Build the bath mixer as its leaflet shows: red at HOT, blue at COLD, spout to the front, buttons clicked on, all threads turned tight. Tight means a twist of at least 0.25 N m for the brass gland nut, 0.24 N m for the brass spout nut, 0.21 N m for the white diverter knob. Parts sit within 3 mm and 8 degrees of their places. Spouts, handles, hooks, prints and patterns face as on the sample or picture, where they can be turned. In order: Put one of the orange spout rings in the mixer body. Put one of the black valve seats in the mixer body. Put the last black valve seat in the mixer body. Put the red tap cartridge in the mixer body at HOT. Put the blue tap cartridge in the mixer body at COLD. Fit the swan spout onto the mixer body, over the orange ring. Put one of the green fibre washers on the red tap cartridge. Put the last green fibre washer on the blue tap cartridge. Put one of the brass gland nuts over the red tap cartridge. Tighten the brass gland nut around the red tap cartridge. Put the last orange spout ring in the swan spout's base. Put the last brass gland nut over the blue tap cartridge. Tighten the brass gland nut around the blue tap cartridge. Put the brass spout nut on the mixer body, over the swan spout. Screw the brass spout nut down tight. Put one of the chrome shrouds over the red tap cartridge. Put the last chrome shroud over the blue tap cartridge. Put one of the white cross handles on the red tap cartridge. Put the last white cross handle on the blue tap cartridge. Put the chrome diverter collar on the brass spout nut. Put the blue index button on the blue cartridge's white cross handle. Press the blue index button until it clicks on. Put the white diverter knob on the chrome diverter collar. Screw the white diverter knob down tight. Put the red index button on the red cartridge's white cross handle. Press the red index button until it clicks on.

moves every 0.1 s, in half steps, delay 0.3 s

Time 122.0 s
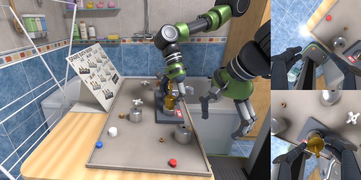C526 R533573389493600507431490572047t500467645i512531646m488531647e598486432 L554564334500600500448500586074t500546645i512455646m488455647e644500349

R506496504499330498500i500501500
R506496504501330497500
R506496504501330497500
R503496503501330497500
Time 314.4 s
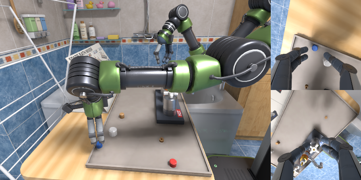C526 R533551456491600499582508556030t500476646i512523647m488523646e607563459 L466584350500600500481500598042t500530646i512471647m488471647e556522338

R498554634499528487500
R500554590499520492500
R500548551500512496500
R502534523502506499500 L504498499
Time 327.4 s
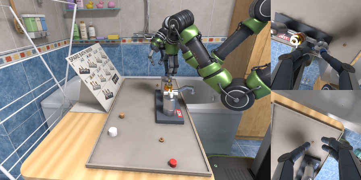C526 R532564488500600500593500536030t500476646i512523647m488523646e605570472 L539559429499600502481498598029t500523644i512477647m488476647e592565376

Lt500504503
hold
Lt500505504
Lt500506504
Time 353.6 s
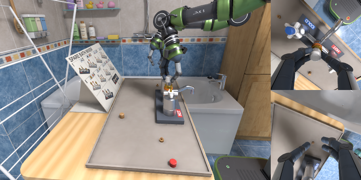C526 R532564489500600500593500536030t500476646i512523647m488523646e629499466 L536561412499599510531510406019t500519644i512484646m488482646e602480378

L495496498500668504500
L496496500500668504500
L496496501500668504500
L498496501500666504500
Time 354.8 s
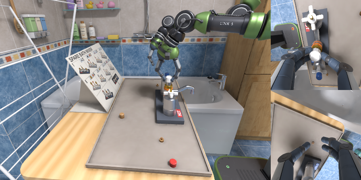C526 R532564489500600500593500536030t500476646i512523647m488523646e630499466 L535561412508600496407509535019t500519644i512483646m488482646e621499364

Lt500478491i500516494m500519493
Lt500481492i500514495m500516494
L501496497500494500500t500493497i500506498m500506498
L501496497500486500500t500501500i500499500m500499500
L501496497500466500500t500502500i500498500m500498500
L501496497500442500500t500503500i500497500m500498500
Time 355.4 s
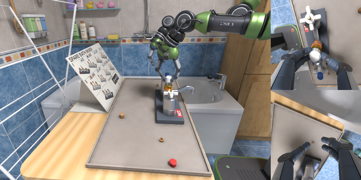C526 R532564489500600500593500536030t500476646i512523647m488523646e630499466 L535561412508600497407509536020t500518644i512482646m488481646e621499363

L503498497500406500500t500504500i500496500m500497500
L505498496500374500500t500505501i500495500m500496500
L505500496500350500500i500495500
L502498495498338501500i500497500
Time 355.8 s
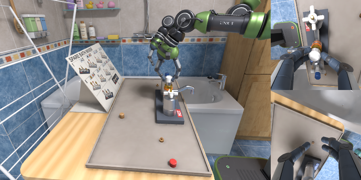C526 R532564489500600500593500536030t500476646i512523647m488523646e630499466 L535560412509600498402509519026t500521645i512479646m488477647e621499365

L500498496499334503500i500499500m500500499
L500496496497332503500t500501500
L502496495496332501500
L502496495498332501500
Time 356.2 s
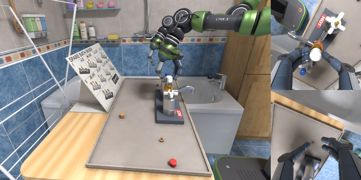C526 R532564489500600500593500536030t500476646i512523647m488523646e630499466 L535561412509599505416511447034t500526646i512474646m488474647e616494371

L504496494497332499500m500500501
L504496494497332499500
L504496494497332499500
L507496495497332499500
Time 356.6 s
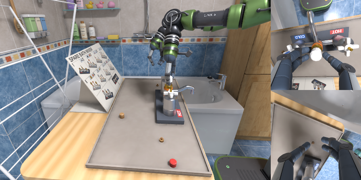C526 R532564489500600500593500536030t500476646i512523647m488523646e630499466 L535561412501599510487510401035t500526646i512474646m488475646e606485377

L507496495497332499500
L507496495499332498500
L506496498499332498500
L506496498501332497500
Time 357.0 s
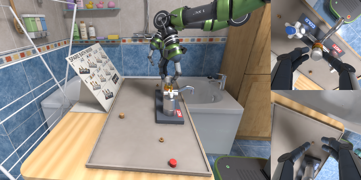C526 R532564489500600500593500536030t500476646i512523647m488523646e630499466 L535561412493600507567510427035t500526646i512474646m488475647e597476378

L506496500501332497500
L506496500503332497500
L504496500503332497500
L504496499504332499500
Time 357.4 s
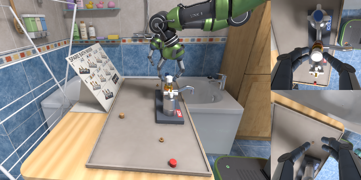C526 R532564489500600500593500536030t500476646i512523647m488523646e630499466 L535561412490599499599510505035t500527646i512474646m488475647e598480372

L502496499502332499500
L502498499502332499500
L502498499502332499500
L502498499503332501500
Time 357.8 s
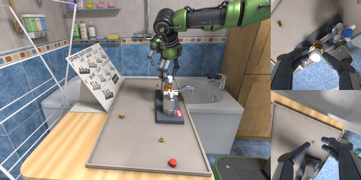C526 R532564489500600500593500536030t500476646i512523647m488523646e630499466 L535561412494599492560510579035t500527646i512474646m488475647e607490365

L502498499503334501500
L500496500503340503500
L499496503503376503500
L499496503503422503500
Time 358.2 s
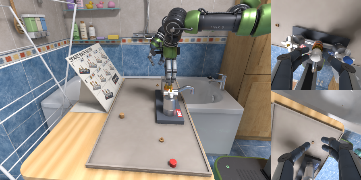C526 R532564489500600500593500536030t500476646i512523647m488523646e630499466 L535561412503599489477511597035t500527646i512474646m488475647e616497362

hold
hold
hold
hold
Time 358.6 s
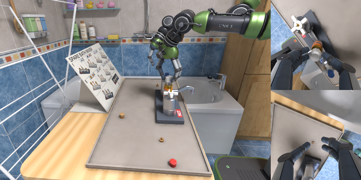C526 R532564489500600500593500536030t500476646i512523647m488523646e630499466 L535560412507600494425509565035t500527646i512474646m488475647e620499362

hold
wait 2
L504498499500510500500t500495500i500505500m500506500
L504498499500522500500
L504498499500548500500t500495500i500505500m500506500
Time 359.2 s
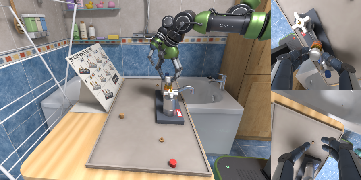C526 R532564489500600500593500536030t500476646i512523647m488523646e630499466 L535560412507600494422509562035t500527646i512474646m488475647e620499362

L504498499500572500500t500495500i500505500m500501500
L504500499500606500500t500499500i500505500
L504500499500632500500t500495498i500503499m500505498
L504500500502652499500t500485494i500509497m500513496
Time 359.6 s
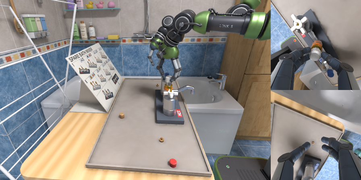C526 R532564489500600500593500536030t500476646i512523647m488523646e630499466 L535560412506600493435510576025t500522646i512480647m488479647e620499362

L504498500504662499500t500480491i500512495m500516494
L506496498504666499500t500478491i500513495m500516495
L506496498504666499500t500477490i500515494m500517493
L505496496504666499500t500475488i500516493m500520492
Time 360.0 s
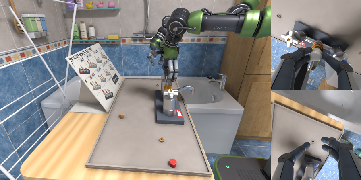C526 R532564489500600500593500536030t500476646i512523647m488523646e630499466 L535561412500599489501511599021t500520645i512483646m488482646e613495363

L504496494502666499500
L504496494501668497500
L503494492499668498500
L502494493499666498500
